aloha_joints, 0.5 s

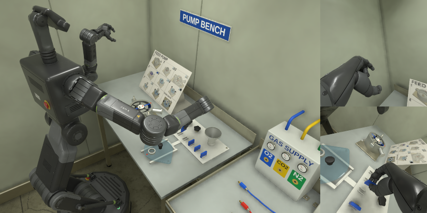R joints 39 70 -38 73 -69 86 92, 400 -468 92, 0 0 -100, 15 99 0, 3, tips 15 38 124, 23 56 125, 7 57 125, -10 42 57, -22 41 52. L joints 54 3 -29 132 -33 -115 49, 468 158 429, 76 0 -65, -50 -64 -59, 34, tips 15 -13 124, 15 -81 126, 6 -43 74, -10 -41 66, -21 -39 60. Torso joints 389. Base. Camera -375 -1004 910, 60 55 -59, 68 -74 0
[0.938, 0.048, -0.503, 2.308, -0.585, -2.012, 0.859, 0.35, 0.015, -0.013, 0.124, 0.015, -0.081, 0.126, 0.006, -0.043, 0.074, -0.010, -0.041, 0.066, -0.021, -0.039, 0.060, 0.678, 1.225, -0.659, 1.271, -1.197, 1.503, 1.602, 0.03, 0.015, 0.038, 0.124, 0.023, 0.056, 0.125, 0.007, 0.057, 0.125, -0.010, 0.042, 0.057, -0.022, 0.041, 0.052, 0.389, 0.000, 0.000, 0.000]

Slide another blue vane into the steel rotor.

[0.939, 0.048, -0.503, 2.308, -0.585, -2.012, 0.859, 0.35, 0.015, -0.013, 0.124, 0.015, -0.081, 0.125, 0.006, -0.043, 0.074, -0.010, -0.041, 0.066, -0.021, -0.039, 0.059, 0.869, 1.054, -0.739, 1.366, -1.283, 1.834, 1.416, 0.00, 0.017, 0.055, 0.118, 0.022, 0.048, 0.123, 0.006, 0.049, 0.122, -0.010, 0.042, 0.056, -0.021, 0.041, 0.052, 0.389, 0.000, 0.000, 0.000]
